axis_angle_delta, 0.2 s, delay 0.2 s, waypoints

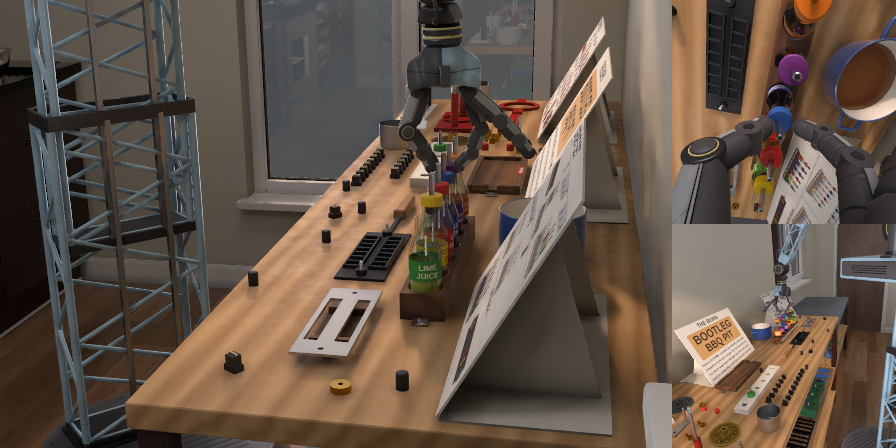R 750 229 181, 3 2 -100, 59 81 3, 21, tips 0 -23 176, 30 124 157, 0 21 178, -30 124 157. Base. Camera 1930 -724 546, -81 51 -30, 54 84 -3

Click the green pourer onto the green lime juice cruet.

position: -0.7 0.6 3.9; gripper: 2.2; thumb: 0.0 0.0 0.0; index: 0.0 0.0 0.0; middle: 0.0 0.0 0.0; ring: 0.0 0.0 0.0
